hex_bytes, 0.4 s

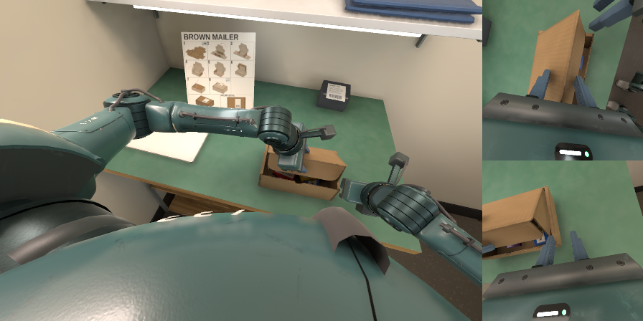R 301 462 256, 15 77 63, 97 0 -23, 30. L 176 433 323, 53 82 21, -22 37 -90, 47. Base. Head 24 53. Camera 569, 0 80 60, 100 0 0

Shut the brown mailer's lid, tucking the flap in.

96BB747267FA7EA7FCAE37979028C19B58008D17E8800800800800800
